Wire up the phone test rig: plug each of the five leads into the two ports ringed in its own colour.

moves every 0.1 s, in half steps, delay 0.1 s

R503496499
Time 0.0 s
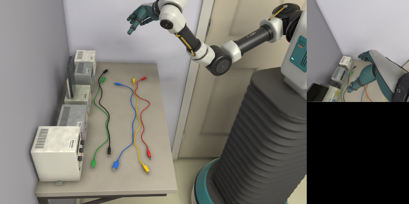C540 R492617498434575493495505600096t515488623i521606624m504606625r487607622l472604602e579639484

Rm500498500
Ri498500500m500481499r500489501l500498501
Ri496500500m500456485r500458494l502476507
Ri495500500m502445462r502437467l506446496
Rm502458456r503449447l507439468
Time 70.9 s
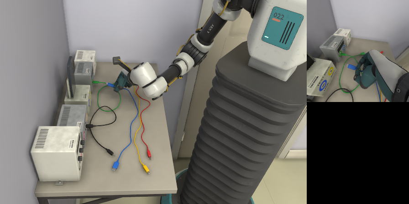C540 R479680473449586501504502600000t517537606i519551607m507545563r490542557l478541552e560649497

R478542445496498473500i501496498m500500501
R473534470498498478500t501506497i501495497
R471524487499498486500t501507497i501494497m500501500
R480510494t501507496i501494496r500501499
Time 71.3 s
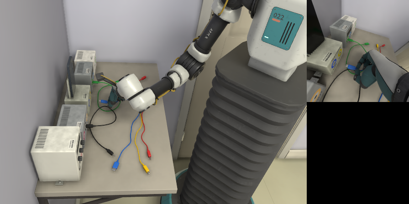C540 R474689463465593499504502600000t517537607i519551608m507545564r490542557l478541552e553648486

Rt501505498i501496498m500500499
Rm500499500r500501500
Rm500499501r500499501
Rl501500501
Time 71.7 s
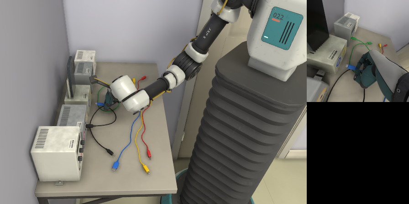C540 R472690463466594499503503600000t517537607i520552608m507545563r490543556l478541552e552648485

Rm500500501
R502498501
hold
hold
hold
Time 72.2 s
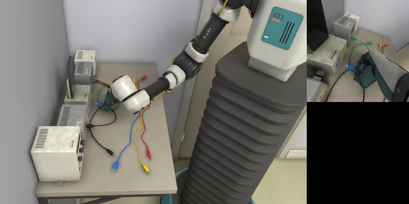C540 R472690463466594498503503600000t517537607i520552608m507544564r490542557l479541552e552648485

R492492498500504491500
R483488498501506485500
R477484497501506482500i500495497m500500501
R480488496501506482500i500496498
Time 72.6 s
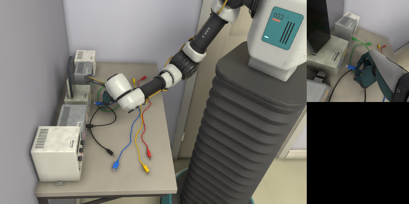C540 R469689463474597500507502600000t517537607i520552608m507544565r490542557l479541552e546646482

R481488497501506485500
R486488497502506488500
R493490501r500500501
hold
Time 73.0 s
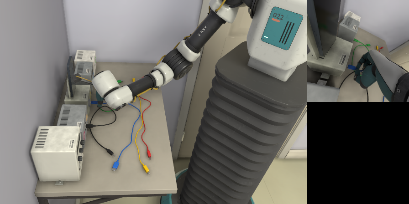C540 R466687462483598501511500599000t517537607i519552608m507544565r490542557l479541552e541644479

R503498504
R501502503
R502504501
hold
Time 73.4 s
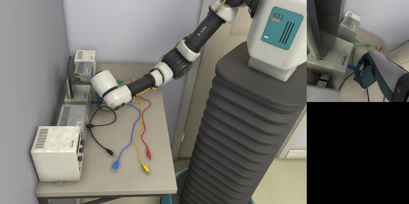C540 R466688463483599502511500599000t517537607i519552608m507544565r490542558l479541553e540643479

R502496496
R502494496
R499494497
R496494498
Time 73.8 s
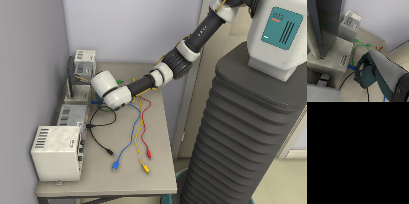C540 R466688463483599502511500599000t517537607i519552608m507544565r490542558l479541553e540643478

R492494498
R489494499
Rt502506497i501494497m500500499r500500499
R494496499t502507497i501493496r500501498l500500499
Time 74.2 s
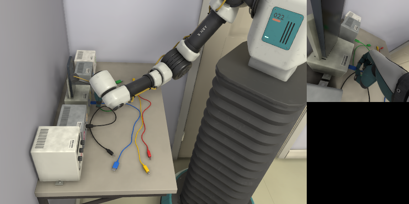C540 R465688463483599502511500599000t515537607i520552609m507544565r490542558l479541553e539643478

R494496499t503508496i501493495m500500498
Ri501492495
Rt503511494i502490493
R489496499t504513492i503487491
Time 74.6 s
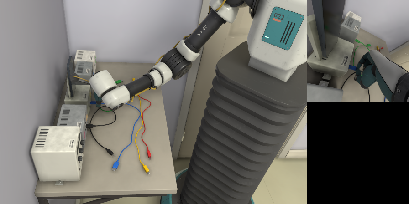C540 R465688463483599501511500599000t515537607i519552609m507544563r490543557l478541552e539643478

R483494498t504514492l500501499
R480492496
R477492497499500502500
R477492497
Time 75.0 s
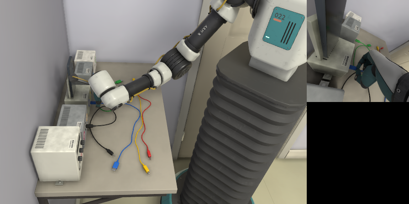C540 R465688463484599502511500599000t515538607i519552609m507544563r490543556l478542551e539642477

Rm500501499
R492494498
R499496502
R500498500
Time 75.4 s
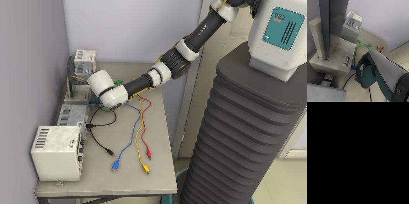C540 R464688462483599501511501599000t515538607i519552609m507545562r490543556l478542551e538642477

R500496500
hold
hold
R500496500t504512493i502489492m500499501l500499501
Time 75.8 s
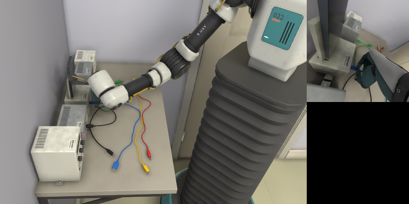C540 R464688462483599501511501599000t515538607i519552608m507545562r490543556l478542551e539642477

R503494499500498500500t503506496i501496496m500501503r500498503l501498502
R506482497498494499500t503496500i499508499m500497508r500497508l501499505
R508470493496488498500t502492500i498512500m500499507r500498506l501498505
R509468484494478494500t502491501i498512500
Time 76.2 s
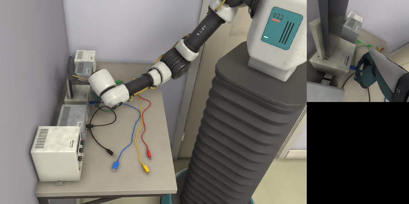C540 R464686462484599500508502600000t517537606i519556607m507544568r490540561l479540554e539642478

R508474477492468493500t500494500i499507500m500500502r500500502l500500502
R504480475492462493500t500498500i500502500m499500504r500500502l500500502
R503482474492460493500i500499500r500500502
R503482474491462495500t500501500i500499500r500500502l500500502
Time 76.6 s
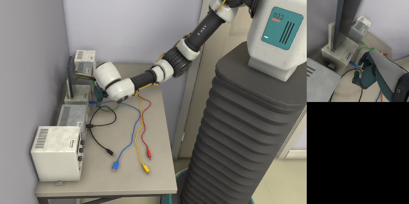C540 R465681456490599490481508598010t518529607i518565608m506543573r490540565l479539558e541643482

R505482473493462496500m500500501
R507482474495462497500l500500501
R507480474495462497500
R507480474495462497500
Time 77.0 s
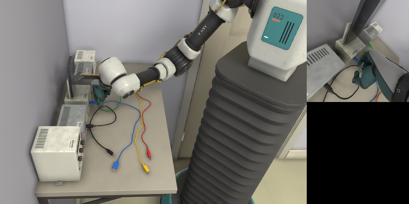C540 R467678451496599484455513588009t518530607i518564608m506543574r490540566l478539559e542644485

R509480475496460498500
R509480475496460498500
R510480478496462498500
R510480478498462499500
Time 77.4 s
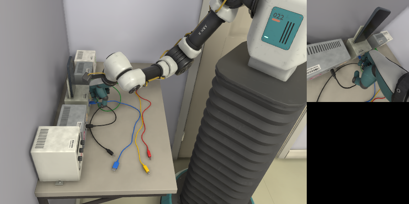C540 R468675446503598481435516574009t518530607i518564608m506543574r490540566l478539559e543644487

R511480479498460499500
R511482479499462497500
R511482479499462497500
R511482479500460500500
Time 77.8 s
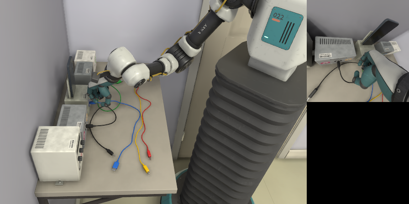C540 R470671442509598482417518553009t518530607i518564608m506543574r490540566l478539559e543644491

R513484480500460500500
R513484480500462500500
R513484480501462498500
R514486483501460498500
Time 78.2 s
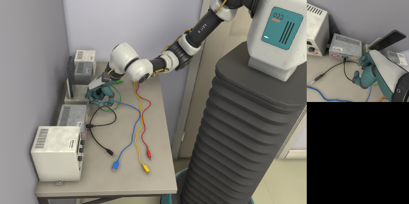C540 R473668438515598486405518524009t518530607i518564608m506543574r490540566l478539559e543643494

R513488484499460497500
R513490484499462497500
R513490484501462498500
R514492487501462498500
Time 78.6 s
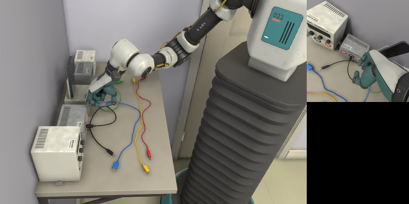C540 R475667435519598491402519500009t518530607i518564608m506543574r490540566l478539559e541641497

R514494487502462496500
R513494489502462496500
R513494489502460496500
R513496493502460496500
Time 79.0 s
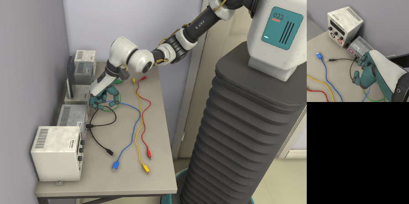C540 R478666433523597498406522473009t518530607i518564608m506543574r490540566l478539559e539639500

R514498494502462496500
R514498496500462496500
R514498496500462496500
R513498498500462496500
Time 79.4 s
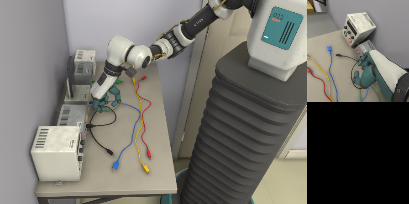C540 R481666433525597507421525445009t518530607i518564608m506543574r490540566l478539559e535635504

R514498499498462495500
R513498500498462495500
R514500503498462495500
R513500505498462495500
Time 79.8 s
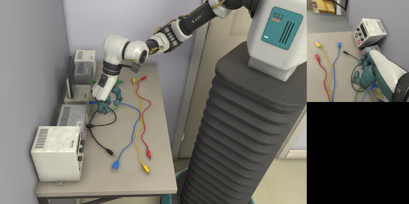C540 R483666433526596513437527427009t518530607i518564608m506543574r490540566l478539559e532632507

R511500508498460495500
R511500513498460495500
R512500516497462494500
R511500517497462494500
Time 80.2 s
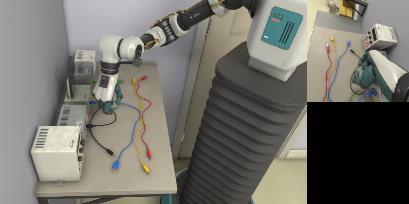C540 R486667436525595520465528411009t518530607i518564608m506543574r490540566l478539559e528625513

R509500521497462494500
R509502525498462492500
R509502530498462492500
R507500533495462493500
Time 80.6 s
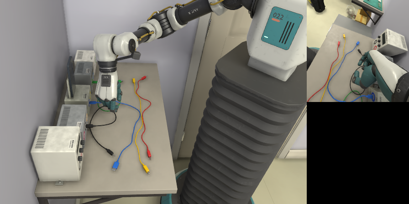C540 R487668441524594524489527404009t518530607i518564608m506543574r490540566l478539559e525621515

R505500537493464492500
R504500539493464492500
R505500541492462493500
R504500543491462495500
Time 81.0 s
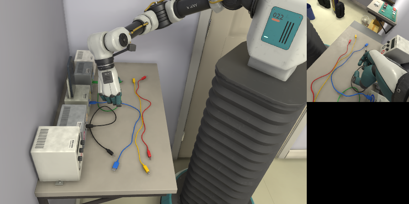C540 R488668449522594526517522404009t518530607i518564608m506543574r490540566l478539559e522613520

R503502545493462496500
R504504548493462496500
R507508551492462498500
R507510554494462499500
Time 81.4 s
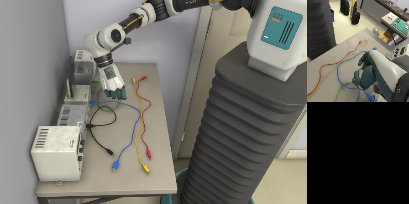C540 R488669459517595525543516411009t518530607i518564608m506543574r490540566l478539559e520606523

R507514554497460501500
R509516555497460501500
R512518554498460499500
R514518555498460499500
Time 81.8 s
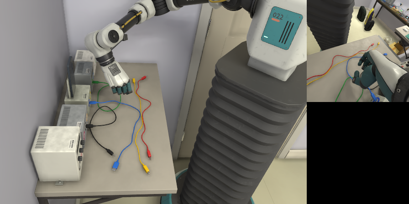C540 R489674472509596526569513429009t518530607i518564608m506543574r490540566l478539559e520600527

R514520555500460500500
R515518553500462500500
R517518552501462498500
R517516552502462496500
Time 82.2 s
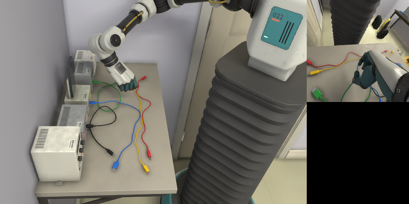C540 R492678482503596527585512448009t518530607i518564608m506543574r490540566l478539559e520599529

R517518552502460496500
R517516552501460494500
R517516552501462494500
R518514551501462494500
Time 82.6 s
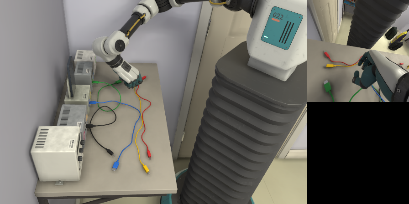C540 R495683495498596528597509477009t518530607i518564608m506543574r490540566l478539559e522598531

R518514551502462492500
R517514548501464489500
R515518544501470489500
R512526533501480494500
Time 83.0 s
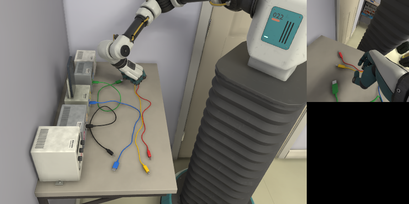C540 R498686504497596527600503501009t518530607i518564608m506543574r490540566l478539559e524599533

R508530523500488496500
R505520512
hold
hold
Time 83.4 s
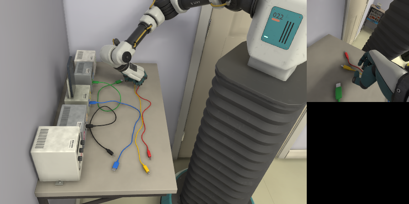C540 R499692509498596527600500508009t518530607i518564608m506543574r490540566l478539559e529607533

hold
hold
hold
R500496496
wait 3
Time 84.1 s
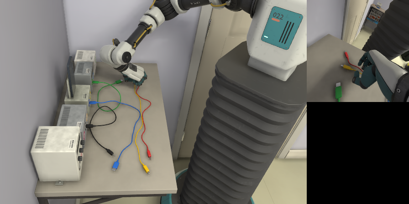C540 R499691509498596527600500508009t518530607i518564608m506543574r490540566l478539559e529607533

R502506505497496501500t500501499i500499499
R501514512493492501500t500505498i501495498m500500499r500500498l501500499
R501520514491490500500t500504500i501495500m500500501r499500500l501500500
R501518514492490498500m500500501
R501518510t500502499i500498499m500501500r500500499
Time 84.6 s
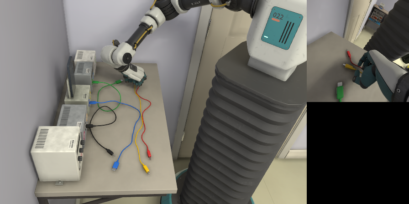C540 R499695511497597522599500514003t518534606i518560607m506543574r490540565l479539559e531608533

R499516506497496501500t500501500i500499500m500501500r501500500
R499514502t500501499i500496499m500500499
R500508500t500499501i500500501m500500501r500500501
Rt500502499i500498499m500500499r499500500
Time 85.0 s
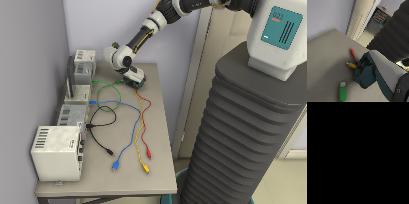C540 R499699513497598520599500516000t518535605i518558607m506544573r491540566l479539559e533612532

Rt500499501i500502501m500500501
R501500498i499502502
hold
Rt500503502i500497502
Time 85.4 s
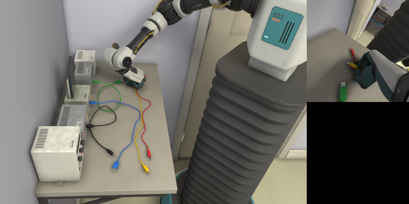C540 R499699512496598520599500516000t518536605i519558607m506543574r490540566l479539559e533612532

hold
Rt500504501i501496501
Rt500498500i500499500
Rt500502498i501496498m500500499
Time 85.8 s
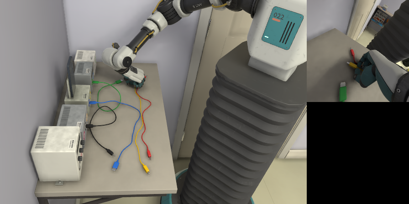C540 R499699512496598520599500516000t518538606i519556608m506543574r490540566l479539559e533612532

Rt500505497i501494497m500500497r500500497l500500497
Rt500507496i501492496
R501498498m500500497r500500497
R501496498m500500497r500500497l501501498
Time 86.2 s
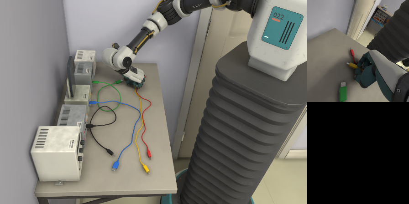C540 R499699513497598520599500516000t518539605i519555607m506543572r490540563l479539557e533612532

R499494497m500500497l501501498
R499492497m500500497r500500497l501501498
R502490496t501505498i501495498m500500497r500501497l500500498
R502486496t500502499i500497499m500500497l500500498
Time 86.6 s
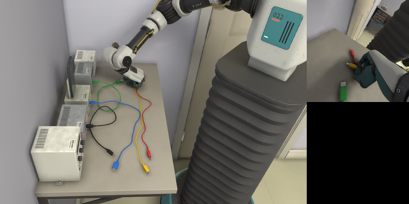C540 R499698513496598520599500516000t518539605i519554607m506543568r490540560l479541554e532611533

R501480498m500500497r500501498l500500498
R500474500m500501498r500501499l500501499
R501470498r500502499
R501468498
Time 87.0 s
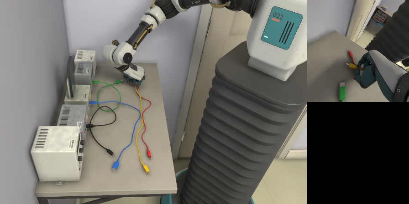C540 R499694512496598520599501516000t518538606i519555607m506544564r490541558l478541552e529603535

R501476498
hold
hold
hold
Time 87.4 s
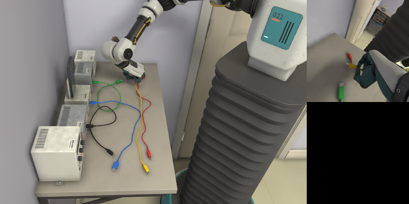C540 R499691512496598520599500516000t518538606i519555607m506544564r490542557l478541552e526598535

R500478491500506500500
R499462481501512503500
R503462461503522506500m500500501
R511474442505532507500
